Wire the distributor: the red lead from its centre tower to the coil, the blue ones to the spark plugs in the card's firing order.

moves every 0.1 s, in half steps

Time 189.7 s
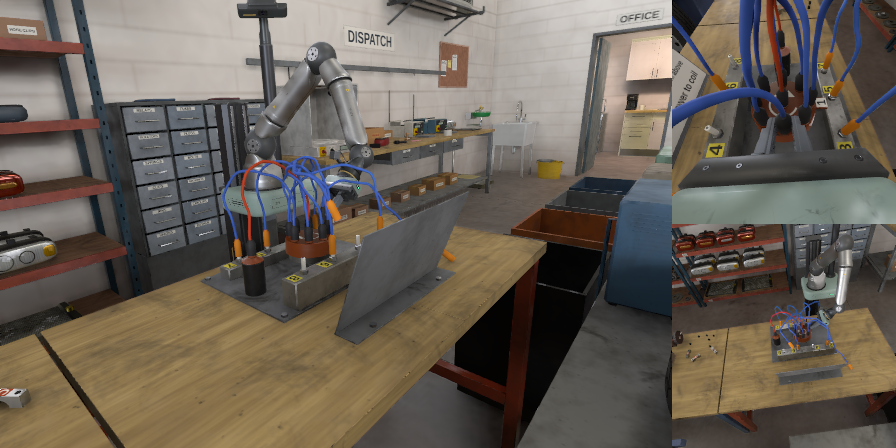C516 R491570522447562442426499567021e495457597

hold
R500500500498500500500
hold
hold
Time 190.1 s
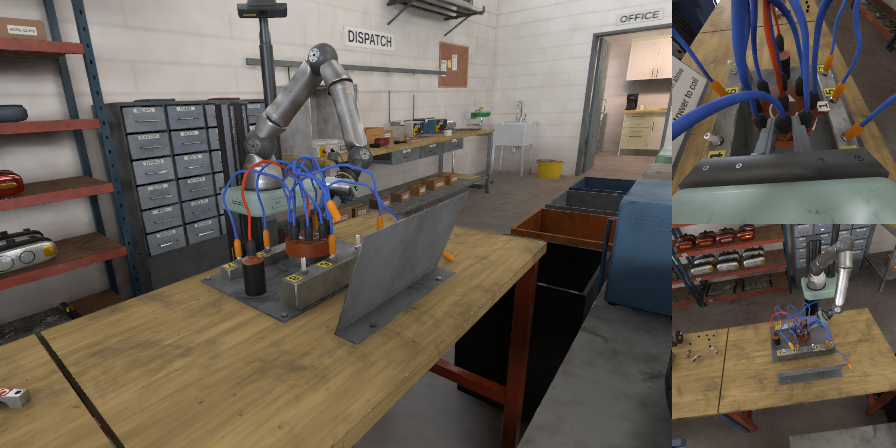C516 R490570521447561441426500567021e496458597

R500508500
R500518500502498502500
R500524500
R500528500500500500500e515518486
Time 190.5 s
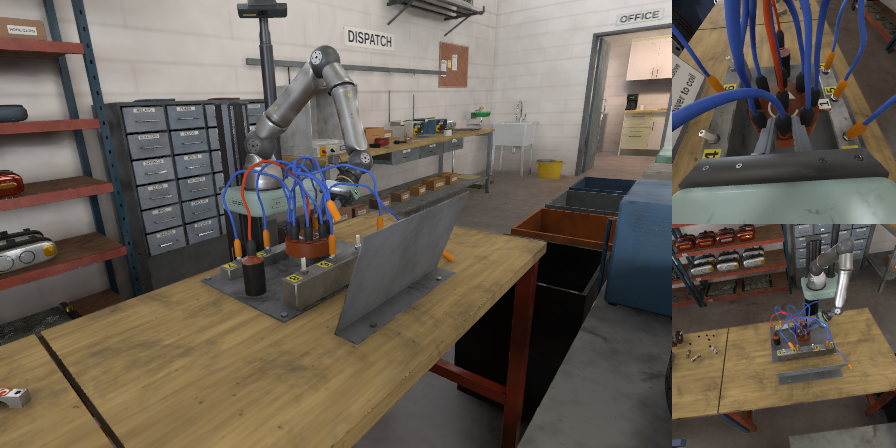C516 R490573521447560441425499567021e498460596

R500528498502500498500
R496528497505500497500
R496522499
hold
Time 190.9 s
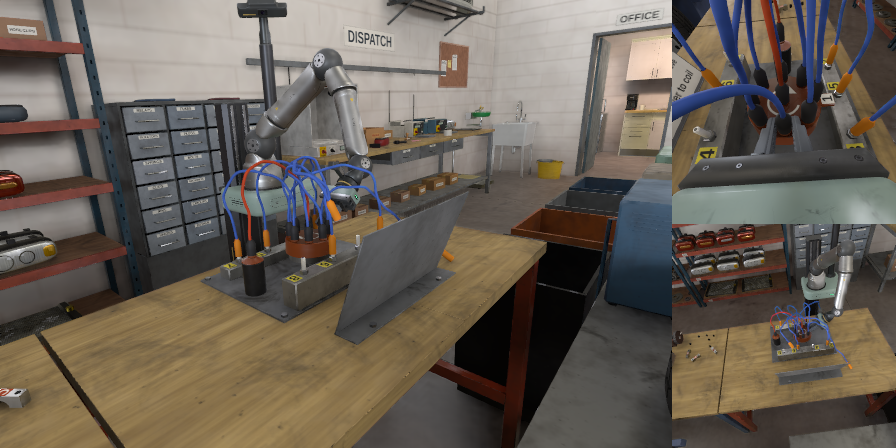C516 R490576521447561441425500566021e500462594

hold
R498506500502500500500
R500500502
R500498502
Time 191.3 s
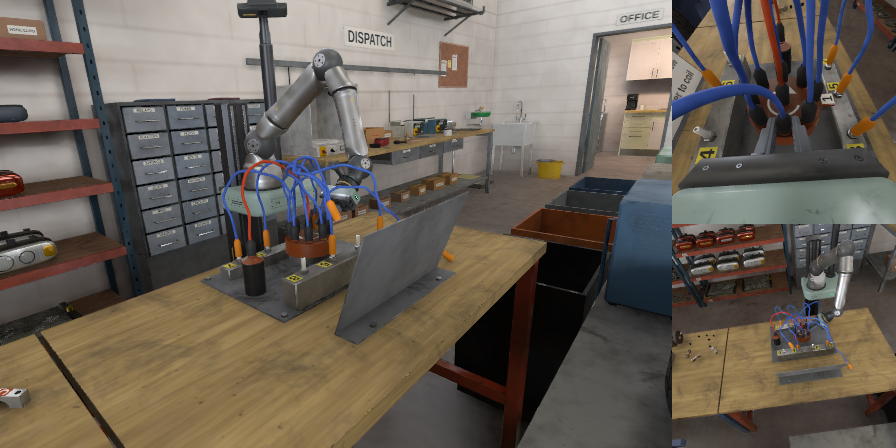C516 R490576521447561441425500566021e500462595

hold
R500498502500502502500
hold
R500498502500500500500
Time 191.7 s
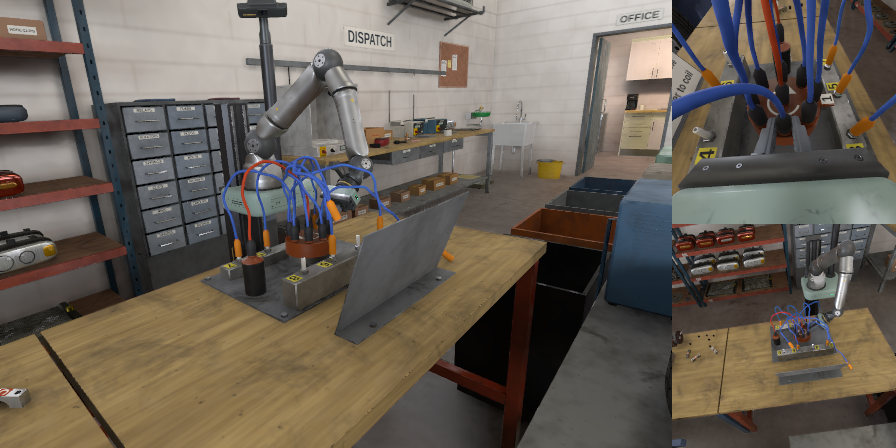C516 R490576521447560441425499567021e500462595

hold
hold
R500498502500500500510
R500498502500500500506
hold
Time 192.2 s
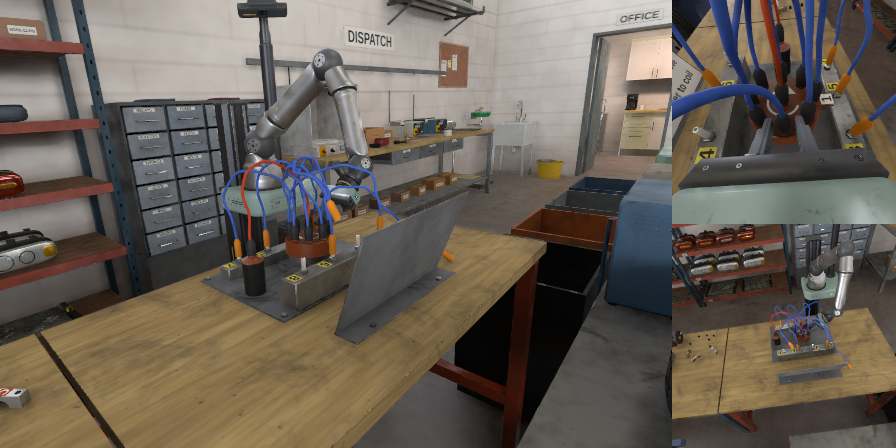C516 R490576521447560441425500567027e500462595

hold
R504496503
R517478517
R534462536502502498503
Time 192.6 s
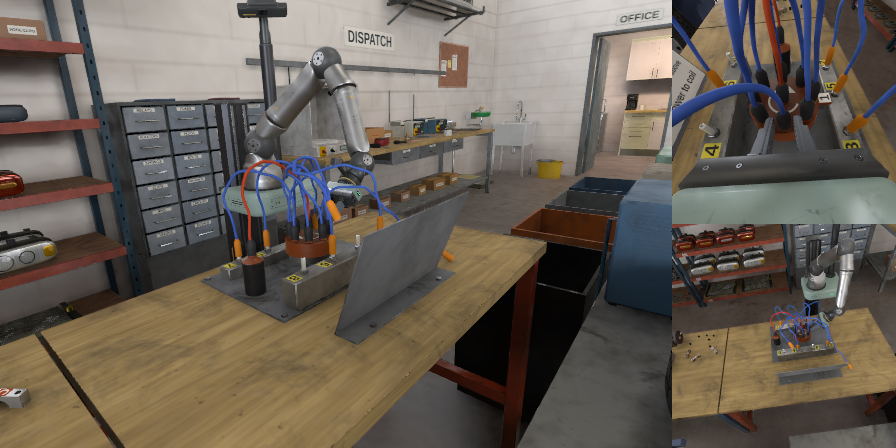C516 R493573524447561441425500567027e499460596

R551472556505506493500
R564494566509510483500
R573512559510514475500
R580520542513516472500
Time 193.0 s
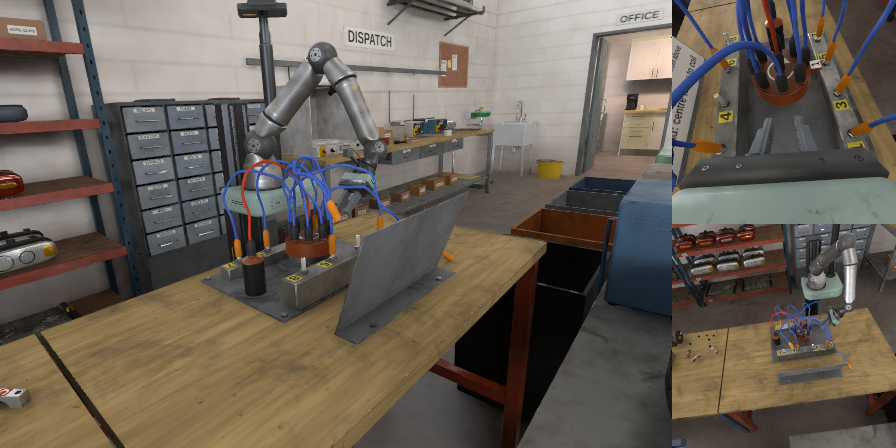C516 R508572537452572450432505573030e496456600

R589522515513514470500
R595516492509512469500
R599510477508512467500e503518462
R602506471508512467500
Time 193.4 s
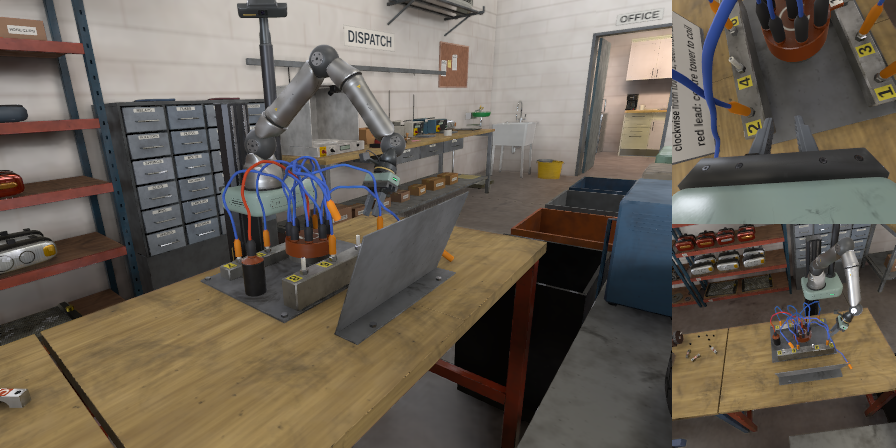C516 R530575535467585460442515580030e497459595

R603504477508512467500
R606502486508514467500
R607506490506516467500
R605510490504516468500
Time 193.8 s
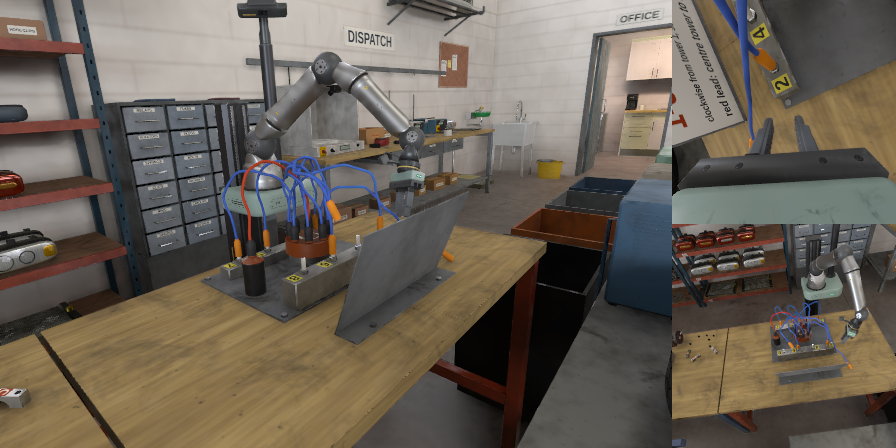C516 R553576532485593467456523587030e500465588

R602516485501516470500
R596524476497516469500
R589536465493516468500
R577546456491516470500e528558480
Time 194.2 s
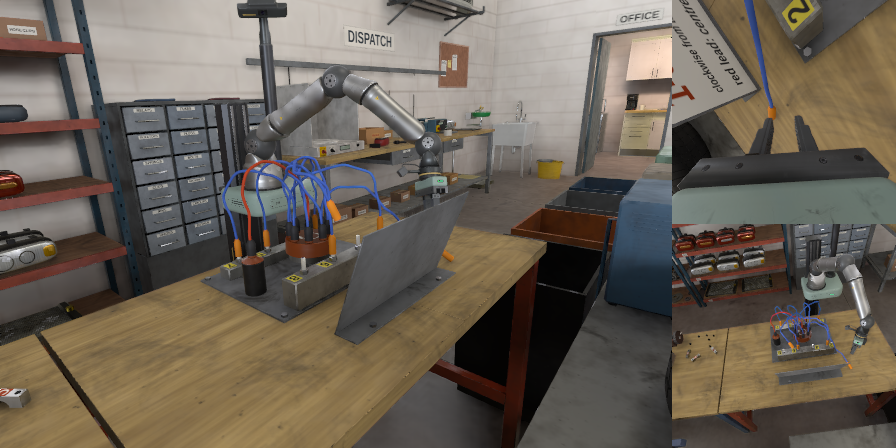C516 R574582526502594466474533591030e507476585

R551560452492512476500
R526566454493508483500
R511542471
R502514490
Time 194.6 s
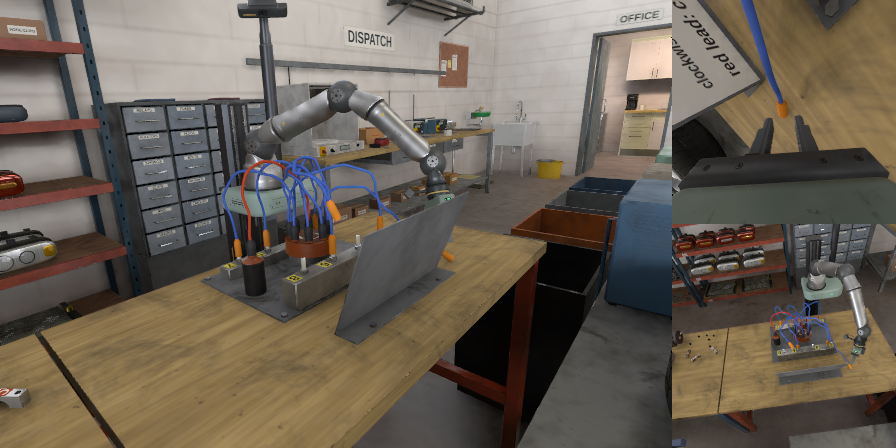C516 R580592518510592462483539591030e511488581

hold
hold
R497516491500500498500
R493530484
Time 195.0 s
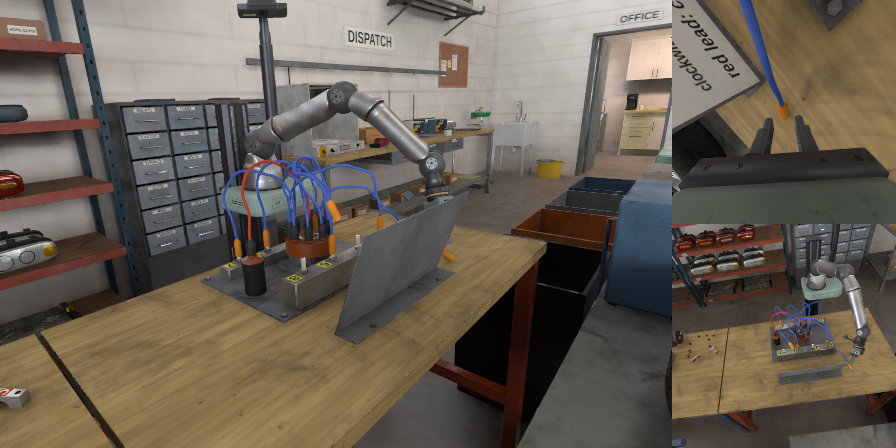C516 R579595517511592462483539591030e511488580

R491536480498498498500
R493532483498498498500
R496520489
hold
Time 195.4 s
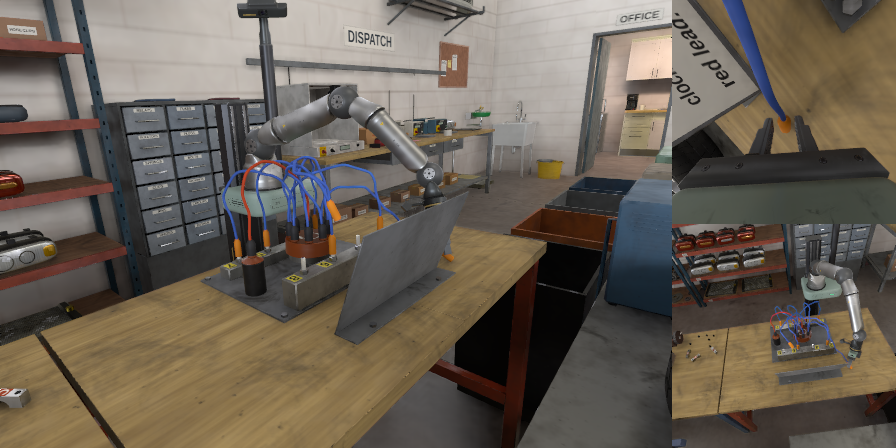C516 R578600514512592462483540590030e511492578

hold
R498500502500500500470
hold
R500500500
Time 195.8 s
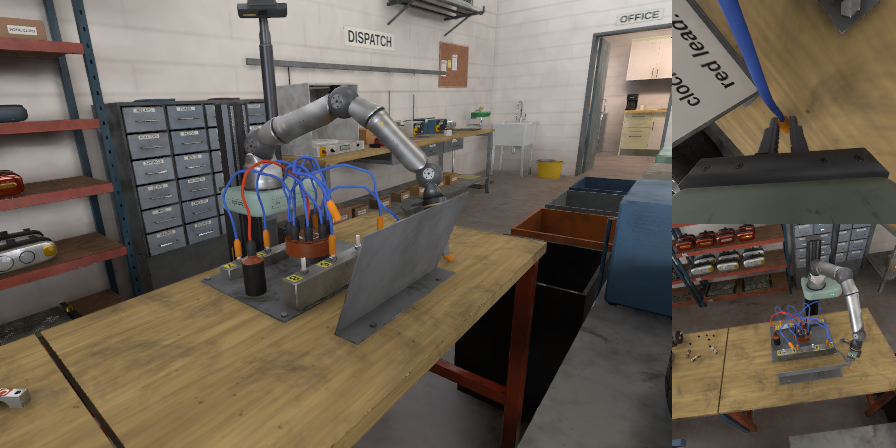C516 R578600514512592462483540590012e511492578

hold
hold
hold
R494468501502500502500
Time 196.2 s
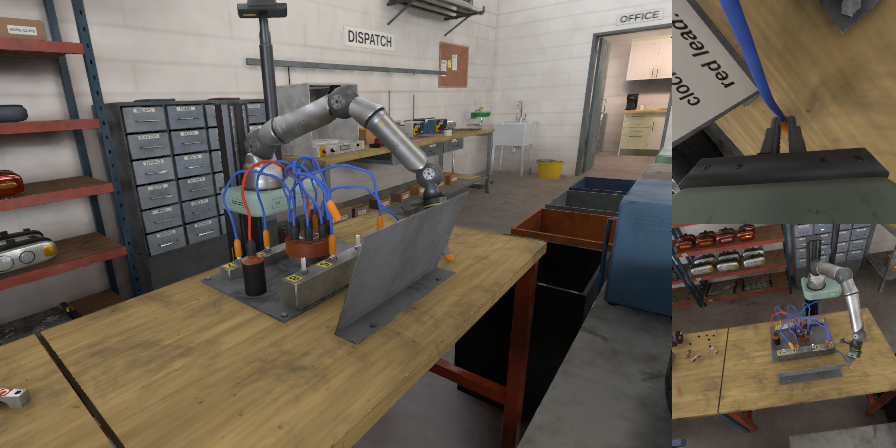C516 R578600514512592462483539590010e511492578

R485436504503502509500
R473418505507506517500
R460418507510510524500
R448420505509512528500e480468497
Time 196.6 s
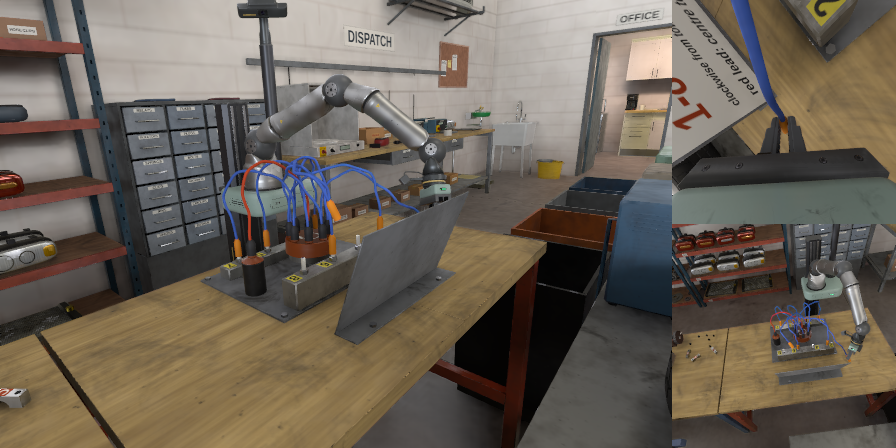C516 R571582515497594467483532593010e508483579

R440424504511512532500
R434432495511512532500
R427442489511514530500
R418452480511514530500
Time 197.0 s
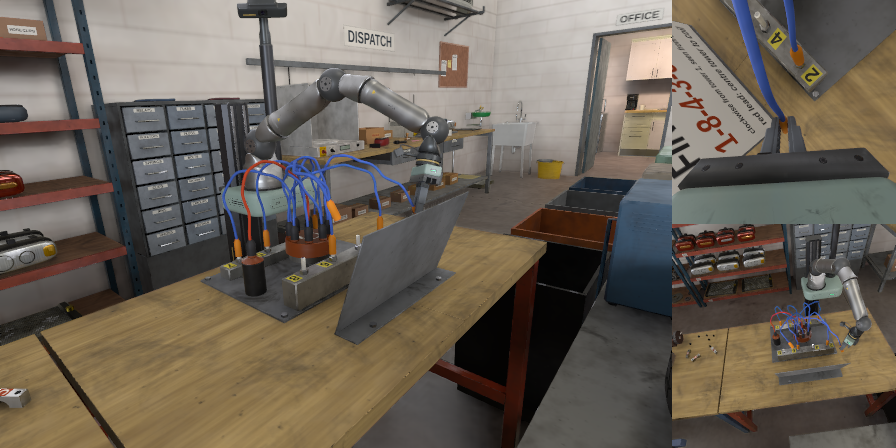C516 R555567514472593476485521597010e504479578

R412466468511514532500
R412488458511514530500
R415508453509514530500
R416522447509512530500
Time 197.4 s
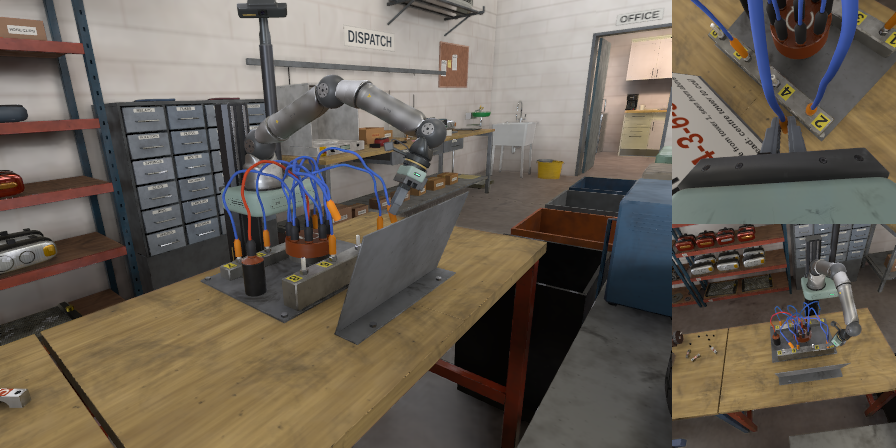C516 R536566504449585487492510599010e503484571

R419526449509512528500
R419516462509514528500
R421502476510514526500
R438498493509510520500
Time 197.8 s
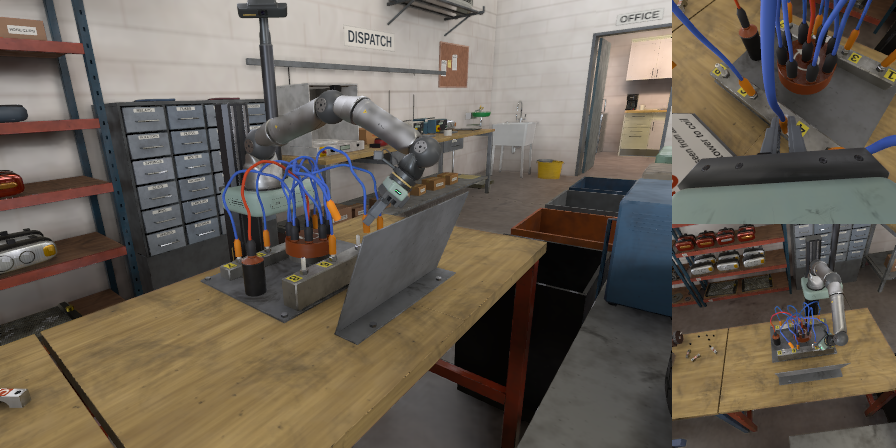C516 R518569497433574499501502600010e502495562

R456500507505508515500
R478500508503506509500
R493500503502502502500
hold
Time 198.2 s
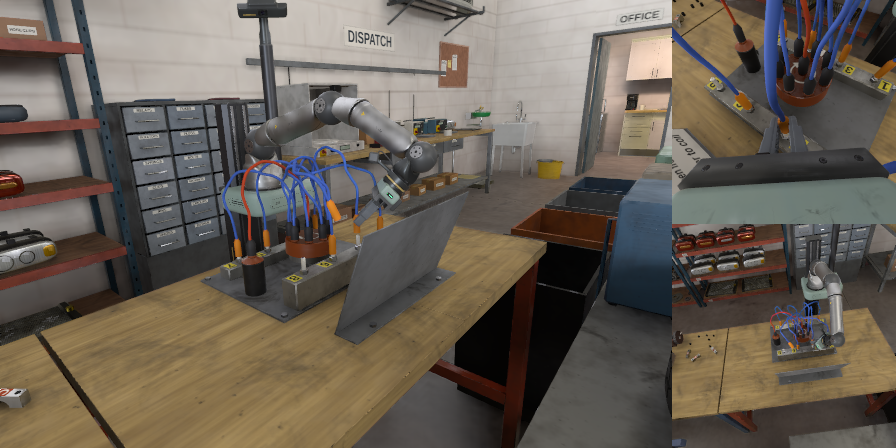C516 R514569498429570503504500600013e501496561

hold
hold
R502506500500500498500
R504512501
R502518498500500498500
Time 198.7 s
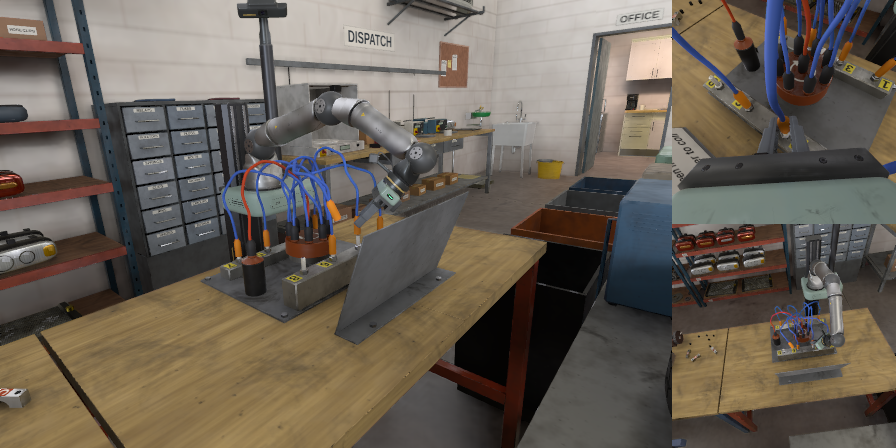C516 R515570498429571503504500600015e501497561

R500520498
R500520500
R500522502
R500526502500500498500e495506493
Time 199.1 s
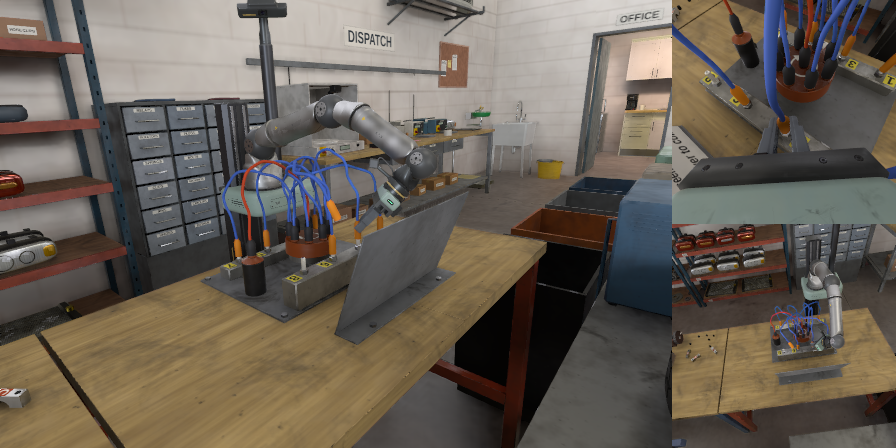C516 R515574498430571503504500600016e502499560

R498528502
R496532501501500496500
R496538501501500496500
R496536501
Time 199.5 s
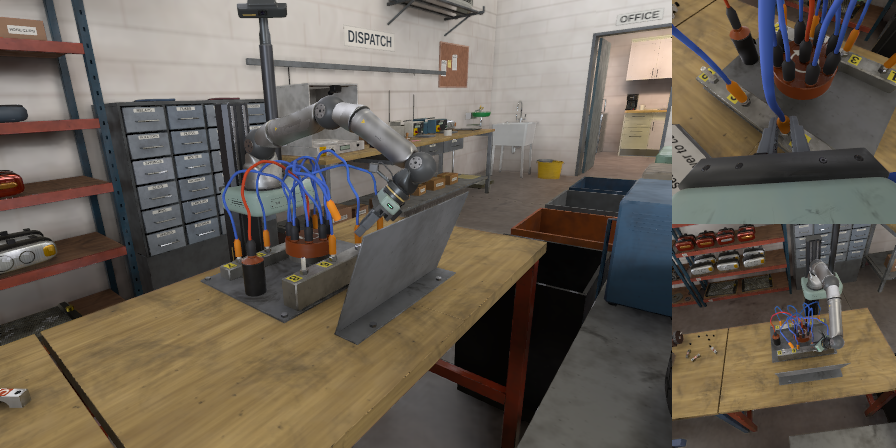C516 R515576498430571502504501600016e501499560

hold
hold
R498516502502500498500
R500502500502500500500
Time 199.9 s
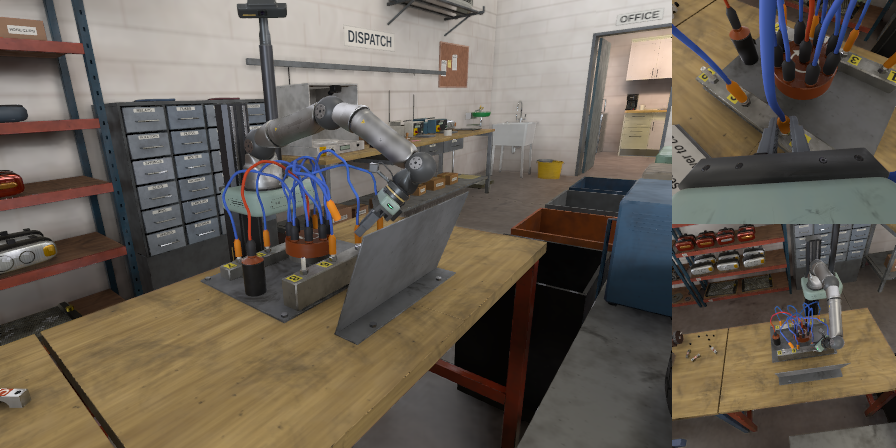C516 R515576498430571503504500600016e501500559

R500498500
hold
hold
R500498500500500500511
hold
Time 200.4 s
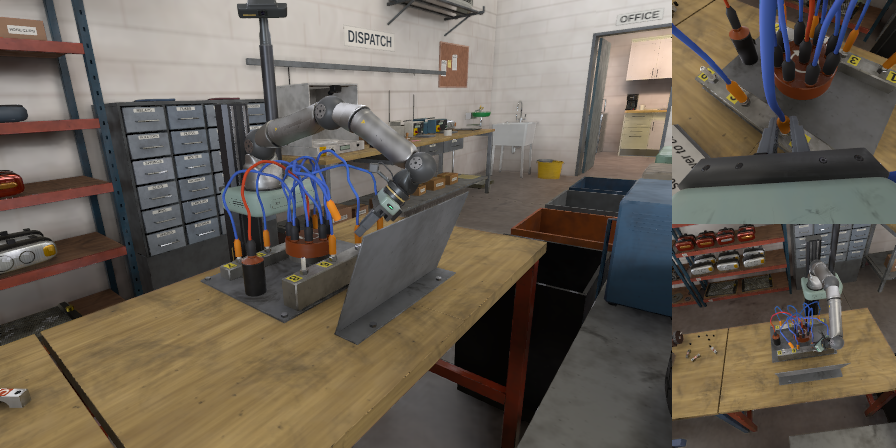C516 R515576498430571503504500600025e501499560

hold
hold
R512488500
R533464500
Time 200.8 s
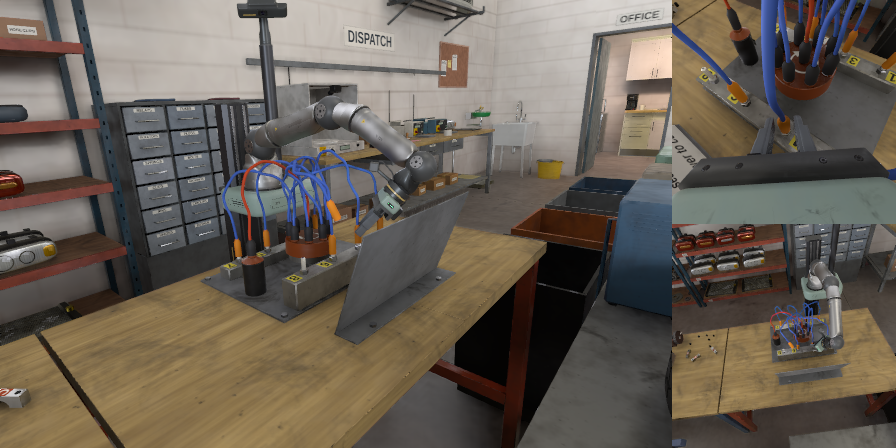C516 R516574498430571503504500600027e501500560

R555454499499496496504
R574464497500492486500
R575462499500488478500
R562444505498486475500
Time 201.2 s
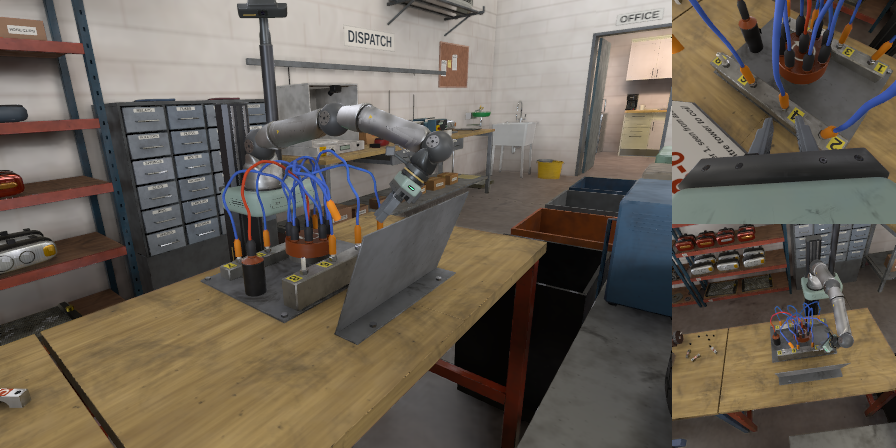C516 R530565497437578499499500600031e503503561

R551422513499484473500
R542416515501484470500
R536412514501484470500
R534410514501484470500
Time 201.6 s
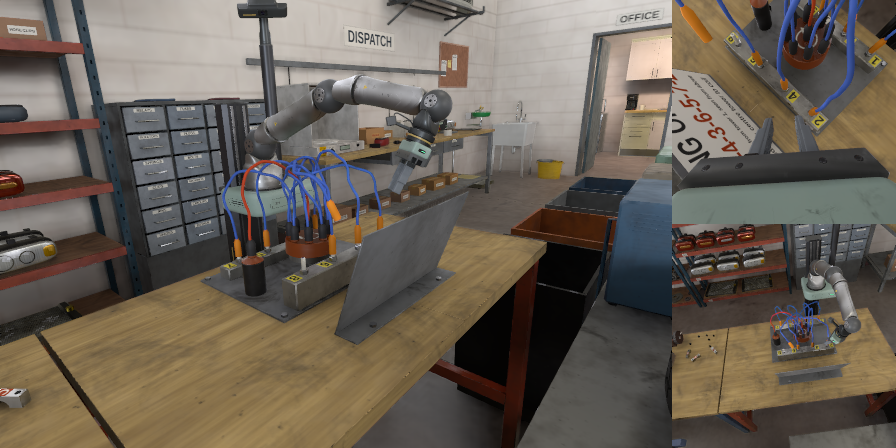C516 R540546501456590492486502599031e500485566

R529434511500488478500
R511470504
R504496501500500498500
hold
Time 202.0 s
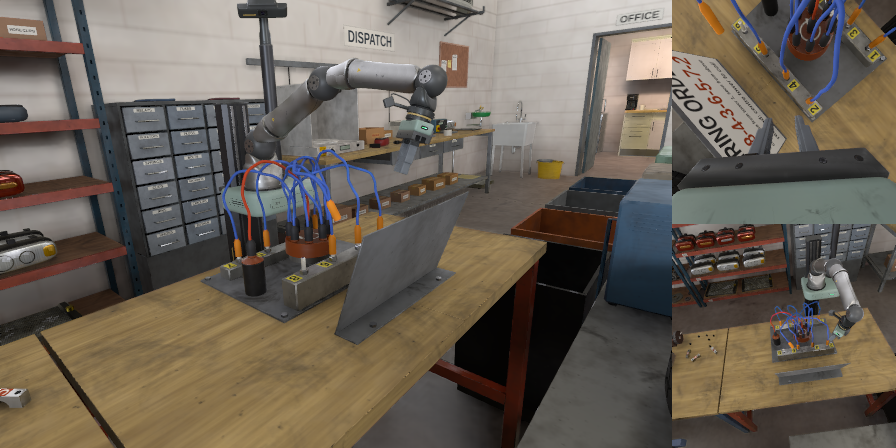C516 R544538502466594490481504598031e497478568

hold
B500497500
B500486500
B501472500
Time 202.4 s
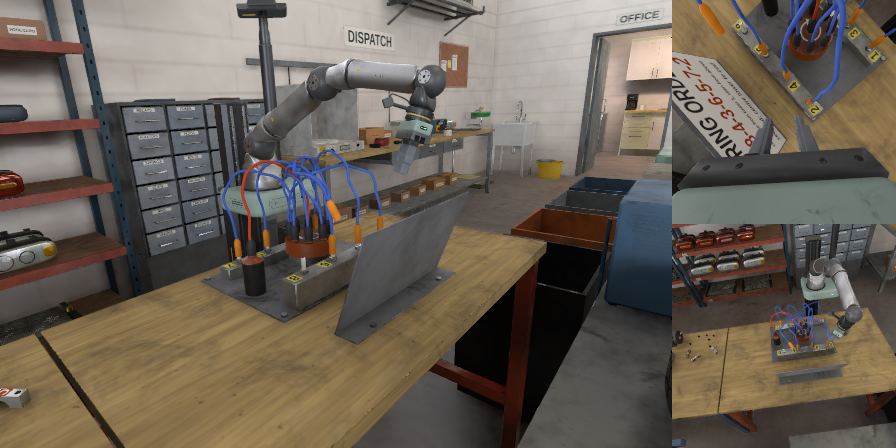C516 R543538501466594490481504598031e495478567

B501459499
B500450499
B501444500
B501442500
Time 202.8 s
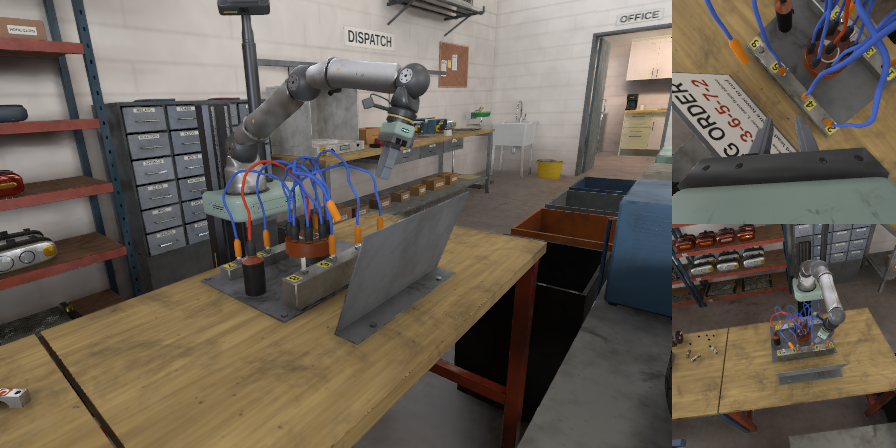C516 R528537485466594490482504598031e481478551

B501444500
B501451499
B500461499
B501474500
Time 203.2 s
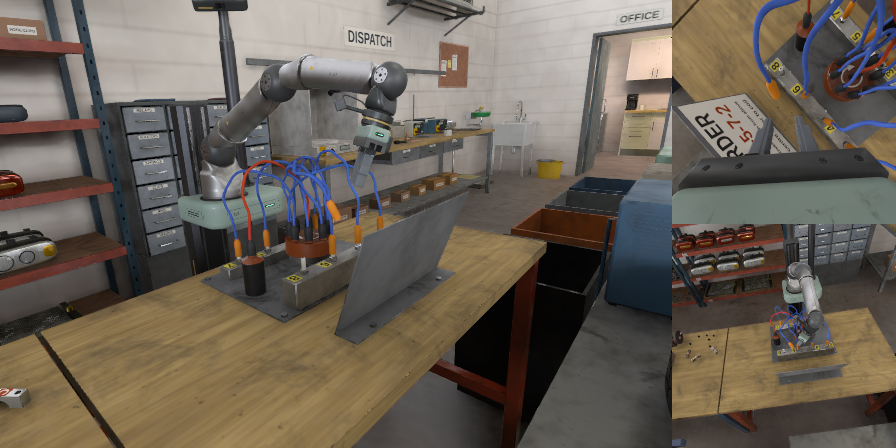C516 R512538468466594491482503598031e465478534

B501488500
hold
hold
hold
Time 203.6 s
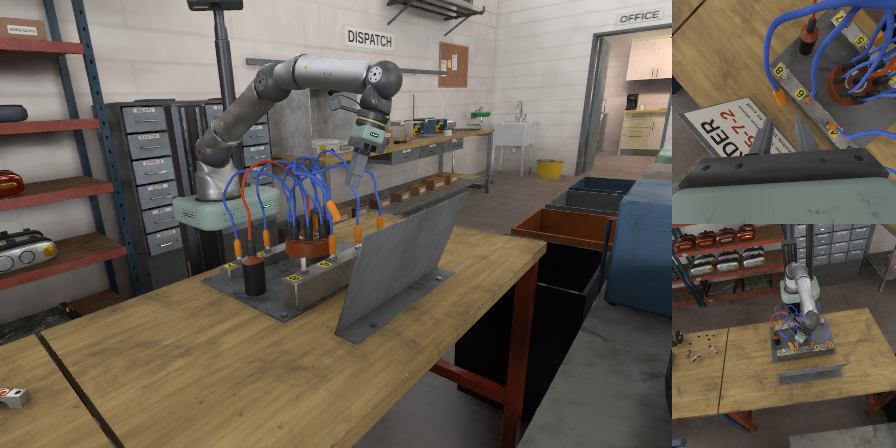C516 R511538466466594490482504598031e464478532

hold
hold
hold
R485516493506498499500
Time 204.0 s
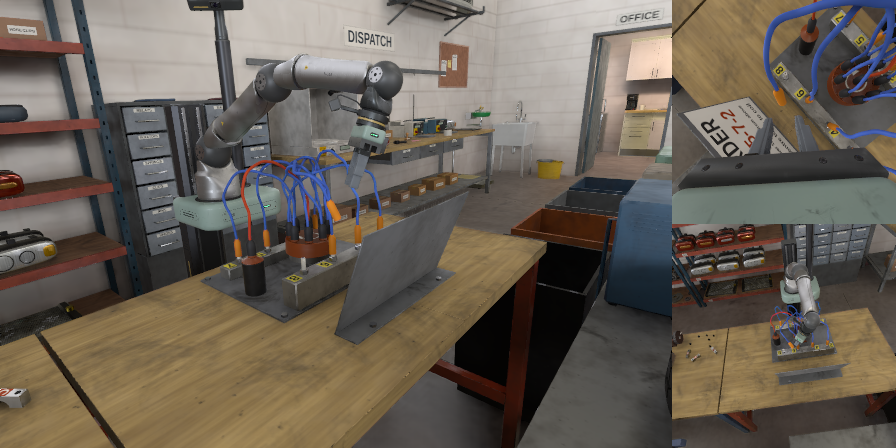C516 R510538465466594491482503598031e464478532

R470532487513496498500
R464538484514496498500
R468536486512496500500
R471534491
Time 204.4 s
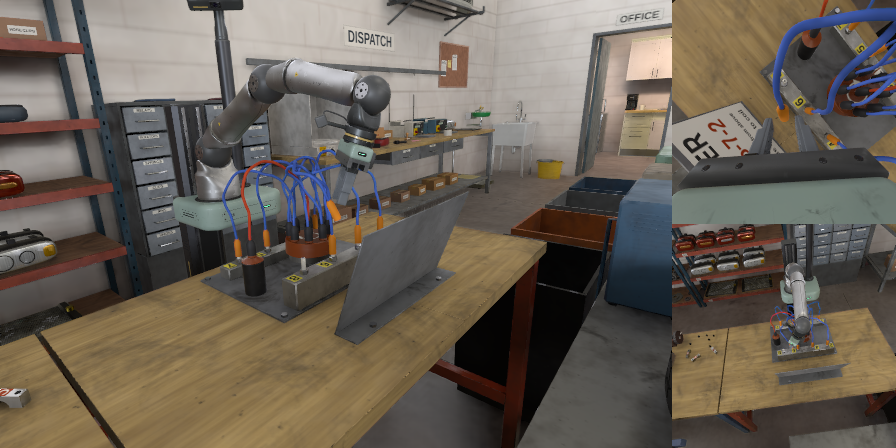C516 R503546462467594499479494598031e460479528

R476530496
R486516498
hold
R498500500502500500500
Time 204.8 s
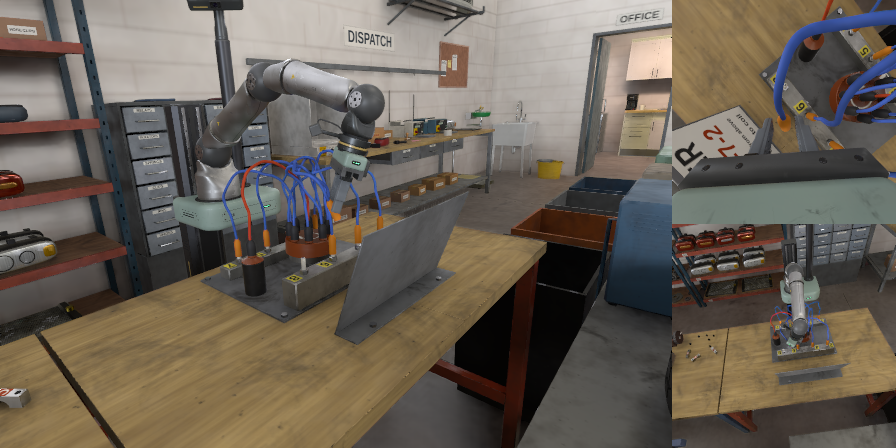C516 R500549462467594499479494597031e459477527

R500500502502500500469
hold
hold
hold
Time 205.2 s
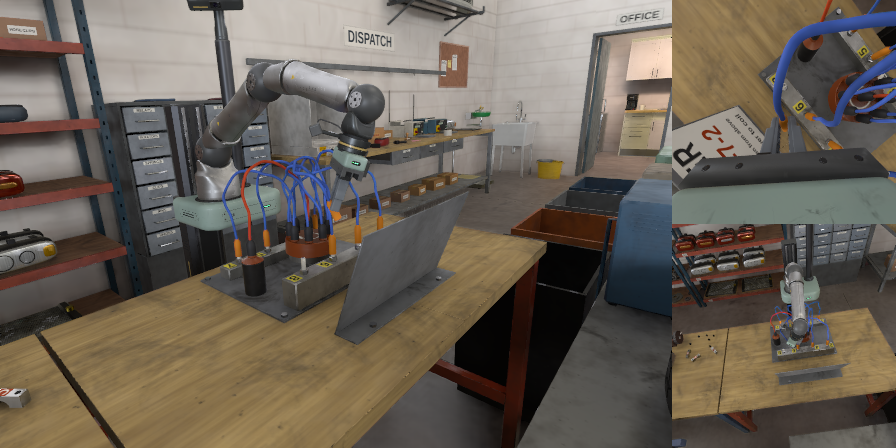C516 R500549462467594500479493597010e459478527

hold
hold
R491498494492510509500
R481496491489520518500
R475504492492524523500
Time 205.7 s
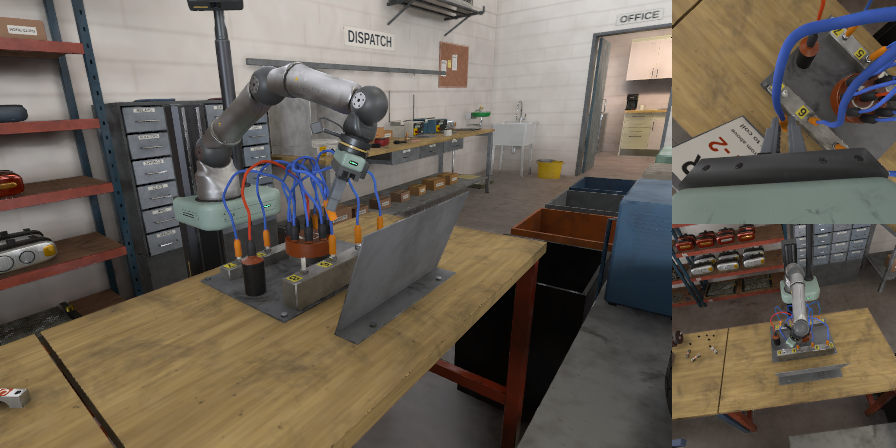C516 R498549461458591499489497599010e461480527

R469518491498526522500
R465540490500528522500
R465562492502528523500
R464570500498524524500
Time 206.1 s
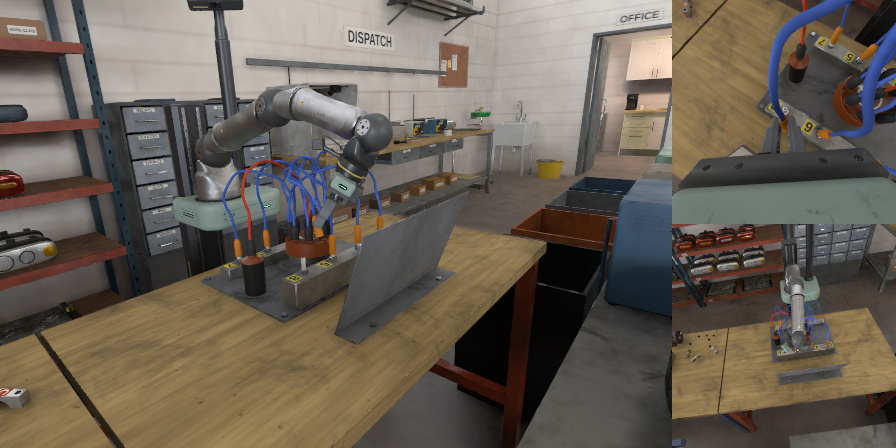C516 R490559459444582509511497599010e464494522

R460568507494522523500
R459546513495516519500
R459526513500512514500
R474508510501506508500
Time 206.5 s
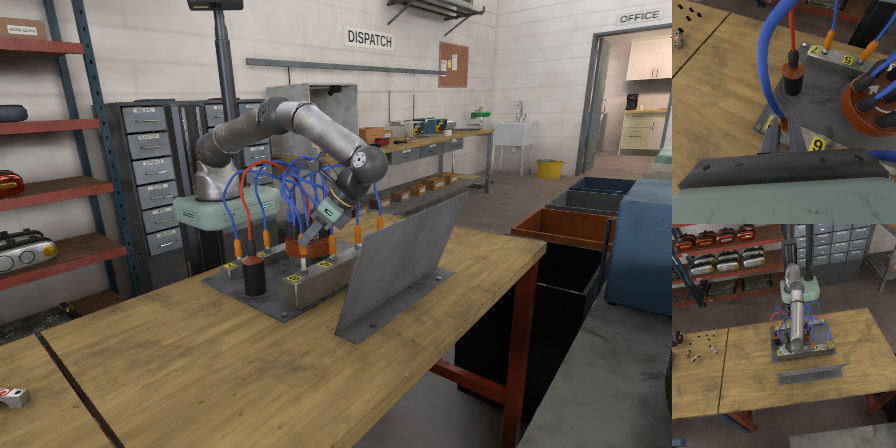C516 R481568461435574514522501597011e466499521

R491502503
R502500500500500500500
R500500500
hold
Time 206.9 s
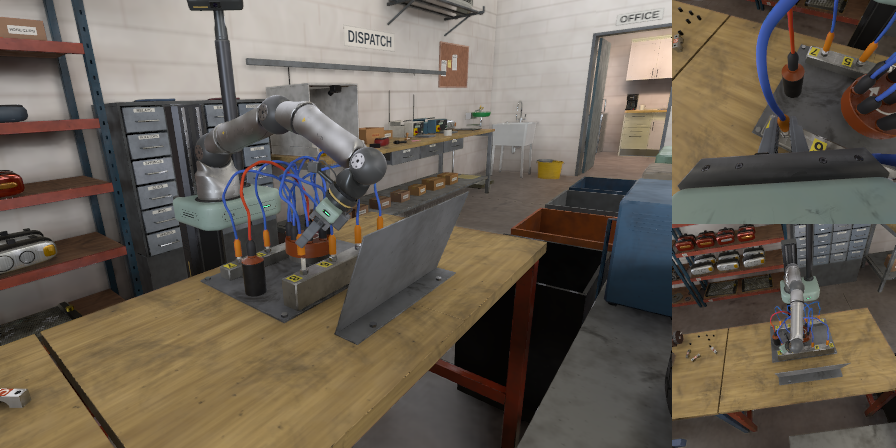C516 R481568461434574514522501597015e466499521

R505504497
R507508495
R505510497
R502510500
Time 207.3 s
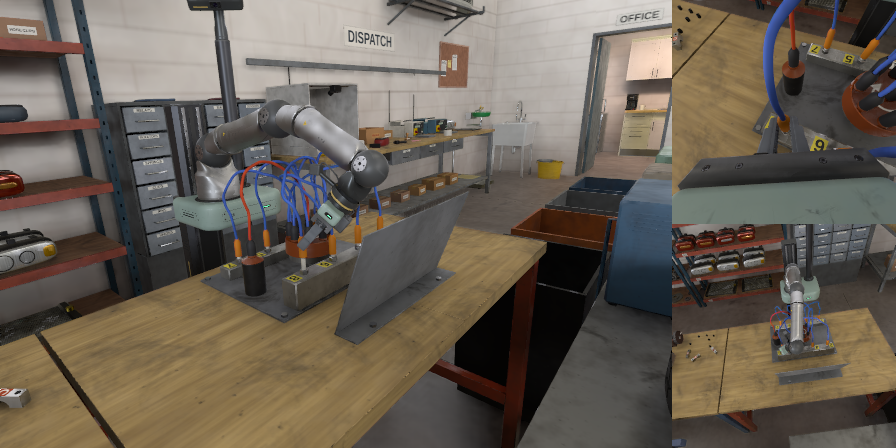C516 R482570461434574514522501597016e466501520

R500514500
R500520500
R500522500
R500522500
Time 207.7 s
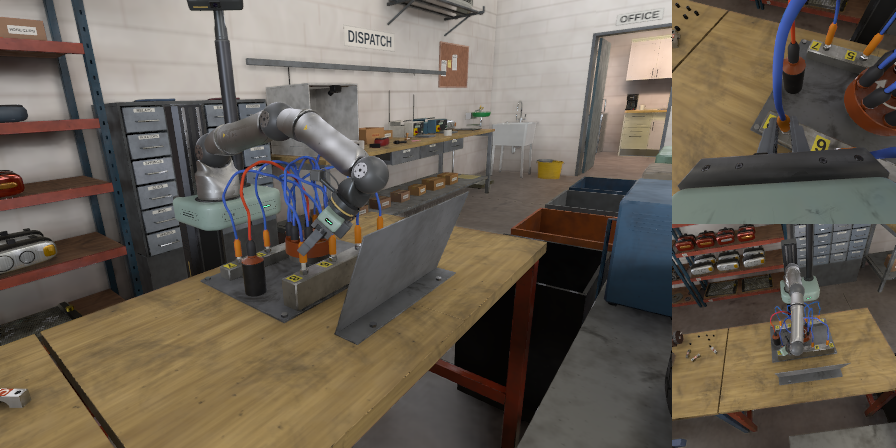C516 R482573461434574514522502597016e466503520

R500526500500500498500
R498530500499500496500
R498534500
R496540499501500496500
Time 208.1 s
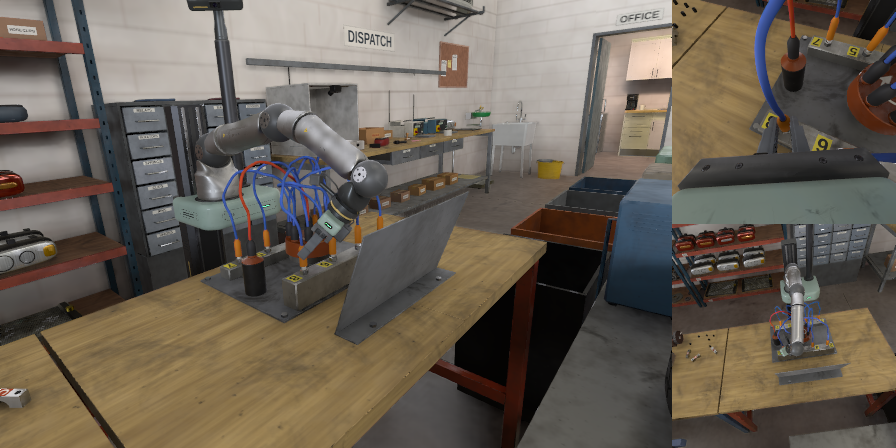C516 R482576461434574514523502597016e467504520

R496536499501500496500
hold
hold
R500516500500500498500
R502502498502500500500
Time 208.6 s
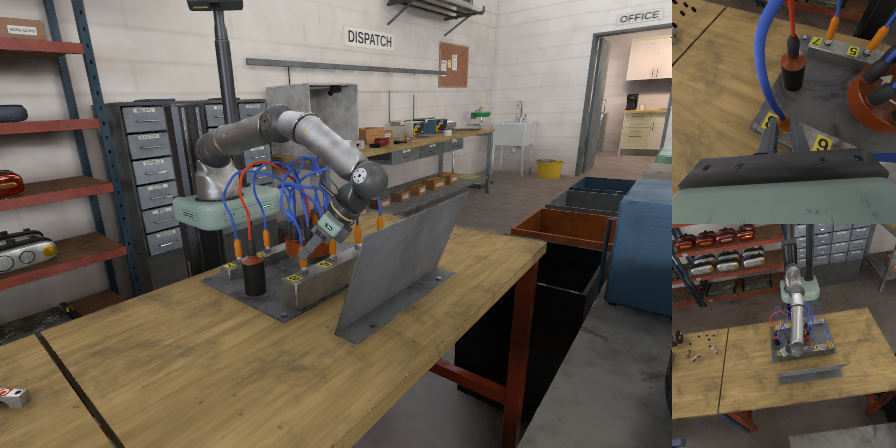C516 R482576461434574514523502597016e467504520

R502498498
hold
hold
R502498498498500500511
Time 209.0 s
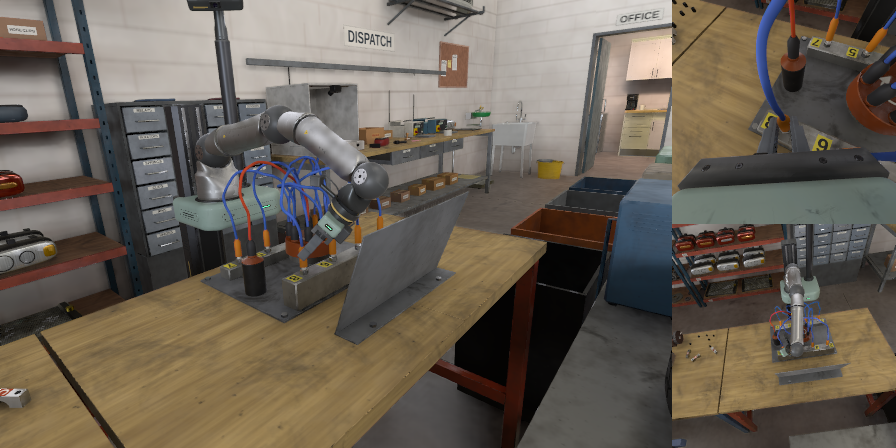C516 R482576461434574515523501597016e467505520

hold
hold
hold
R511486498
